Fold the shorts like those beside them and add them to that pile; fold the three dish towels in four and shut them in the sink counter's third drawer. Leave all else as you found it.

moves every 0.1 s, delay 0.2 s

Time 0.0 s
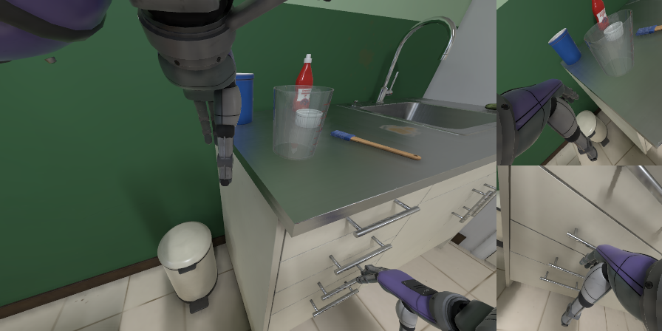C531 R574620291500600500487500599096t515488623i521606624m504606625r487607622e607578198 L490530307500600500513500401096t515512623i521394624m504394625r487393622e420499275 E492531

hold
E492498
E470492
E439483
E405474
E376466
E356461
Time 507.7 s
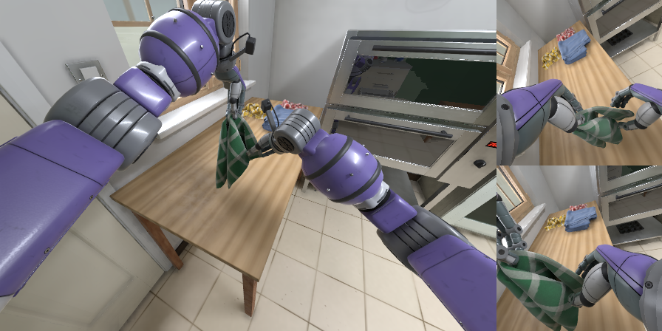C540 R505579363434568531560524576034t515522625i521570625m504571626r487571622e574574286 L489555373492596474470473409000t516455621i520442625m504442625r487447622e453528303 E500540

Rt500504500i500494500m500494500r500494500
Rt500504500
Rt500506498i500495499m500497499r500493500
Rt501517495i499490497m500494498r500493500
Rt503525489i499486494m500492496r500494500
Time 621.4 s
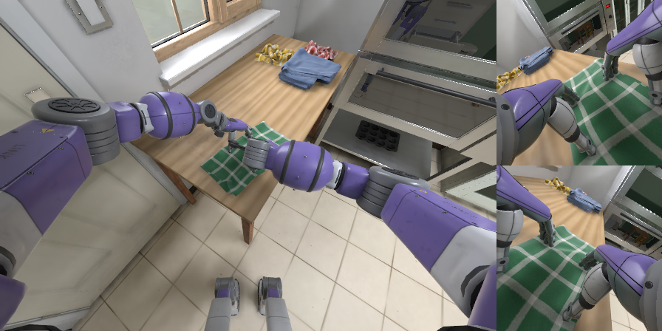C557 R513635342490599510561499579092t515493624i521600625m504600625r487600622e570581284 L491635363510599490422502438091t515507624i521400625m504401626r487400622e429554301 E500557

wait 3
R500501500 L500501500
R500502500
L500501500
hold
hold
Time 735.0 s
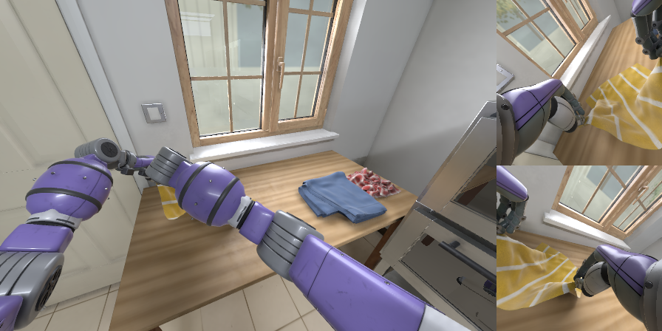C531 R460594360501599513527488596000t516550620i520558626m505554624r487551622e517571295 L415596378499599516460514409000t515456622i520441625m504445624r488448621e413570275 E491531

B464491542
B475494530
B487497515
hold
hold
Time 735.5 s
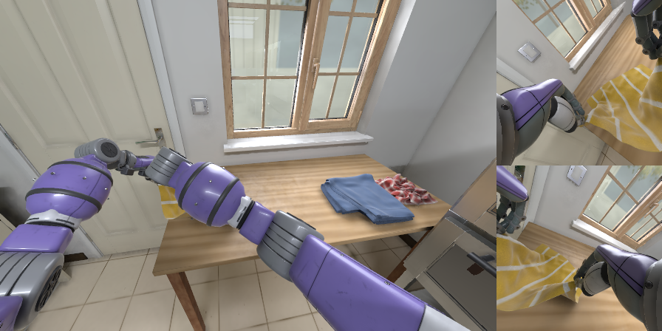C531 R460594360501599513527487596000t516550620i520558626m505554624r487550622e517571298 L415596378499599516460514409000t515456622i520441625m504445624r488448621e413570280 E491531

hold
hold
hold
hold
hold
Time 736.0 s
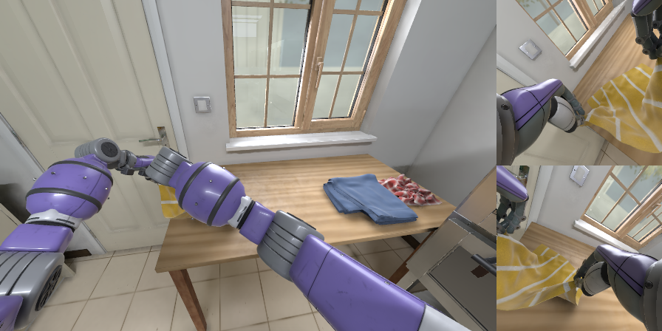C531 R460594360501599513527488596000t516550620i520558626m505554624r487550622e518571297 L415596378499599515460514409000t515456622i520441625m504445624r488448621e413569279 E491531

hold
hold
hold
hold
E503505
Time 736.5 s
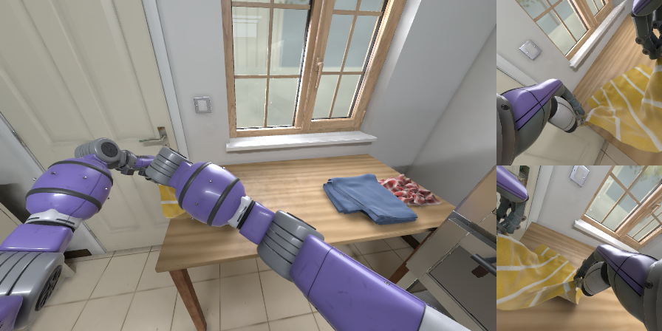C531 R460594360501599513527488596000t516550620i520558626m505554624r487550622e518571297 L415596378499599515460514409000t515456622i520441625m504445624r488448621e413569279 E491531

E514523
E527546
E535559
E530550
hold
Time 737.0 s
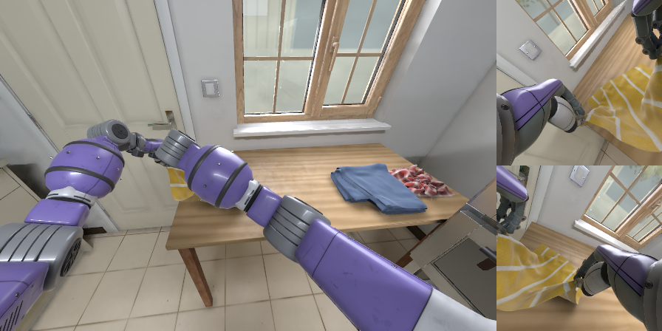C540 R471591364502599512535488593000t516550620i520558626m505554624r487550622e523568296 L428593385500599515453514413000t515456622i520441625m504445624r488448621e418567287 E496540

hold
hold
hold
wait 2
R502499499 L501499499
R511492496501498500500e518500505 L504492493501498499500
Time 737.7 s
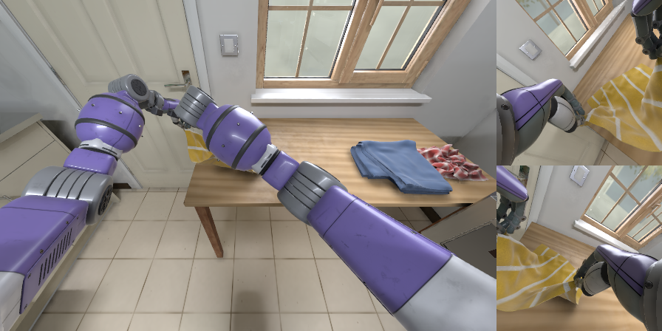C546 R479589366502599512541488591000t516550620i520558626m505554624r487550622e527566295 L438591390501599515447514416000t515456622i520441625m504445624r488448621e421564293 E500546

R521485493502496500500e535497509 L507484486501496498500
R527481490503495500500e542495509 L509481482501496498500
R528480490503494499500e538497505 L509480482501496498500
R527481490502494499500e533500501 L508482482501495497500
R528481490502495500500e531501500 L508481482501495497500
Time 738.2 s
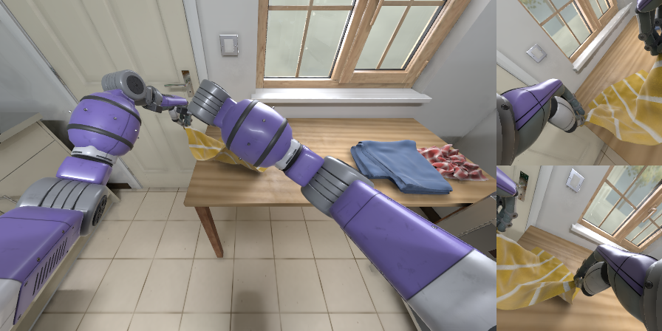C546 R489582363502599517534484593000t516550620i520558626m505553624r487550622e543565298 L442584384503598517452517414000t515456622i520441625m504445624r488448621e418569289 E500546

R527481490502495500500e532497500 L509481483501496498500
R528480491502495500500e536490501 L509481483501496498500
R527480491502495499500e535489500 L509480483501496497500
R527482490502495499500e531493497 L509481483501496497500
R527481490502495500500m500494497 L509481483501495498500
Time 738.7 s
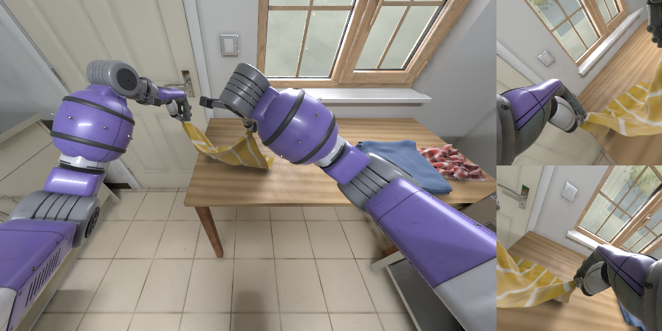C546 R504572358501598522525479595000t516550620i520558626m505553624r487550622e561563298 L446573374506598520461521410000t515456622i520441625m504445624r488448621e415572285 E500546

R526481490502494500500 L509480482501495498500
R522483490502494500500 L508482481501496497500
R517482490502494500500 L506482479501496497500
R515482489502494500500 L505483478501496498500
R515483489502494500500 L505483479502496498500
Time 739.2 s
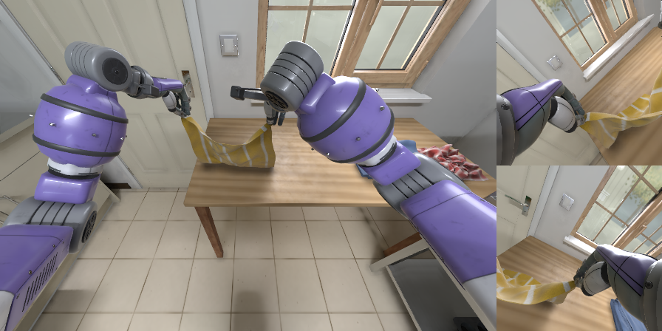C546 R516562352498597526515475596000t516550620i520558626m504552624r487550622e575561295 L451563364509597524470525408000t515456622i520441625m504445624r488448621e413573283 E500546

R516483490502494501500 L506483479502496498500
R515483490502494501500 L506483478501496498500
R515483489503494501500 L505482478501497497500m500508497
R515484489503494501500 L505482479502497497500
R515484489502494500500i500480492 L506482479502496498500
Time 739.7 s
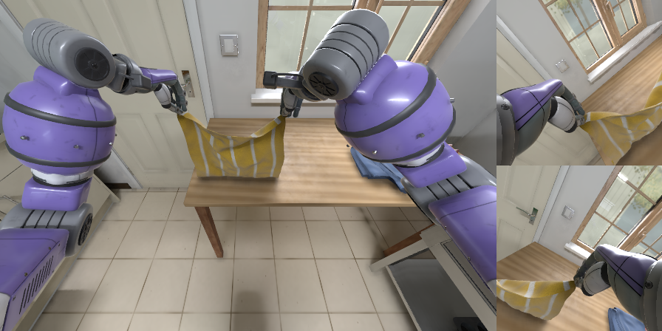C546 R525552346493595531503470595000t516550620i520558626m504552624r487550622e584559291 L454553352512595528478530407000t515456622i520442625m504445625r488448621e412574282 E500546

R515483490502494500500e518491491 L506483479501496498500r500501500
R515483490502494501500 L506483479501496498500e496490503
R514485489502494501500m500497499r500499500 L505484478501496498500e489486501
R509492486t502513493 L503491479501497498500e484487497
R504499483500498500500r500501500 L501499481e482491493
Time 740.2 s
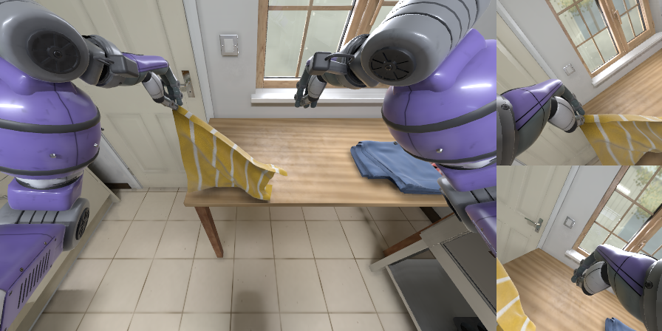C546 R532544341489594533494466594000t516553619i525552625m504550622r487550622e594556285 L457545342512594532486534407000t515456622i520442625m504445625r488448621e410570283 E500546

R501502481 L500502481499499499500e481492490
R501502482500499501500 L500502481e482490490
R501503482500498501500t502510495i495488495 L500503481500498500500e482490489
R501504482499498501500t501502499i496493497m500499500 L500504481500498500500e482490489
R501503482t500494502i497497499m500502501 L500502481500499499500e483488489
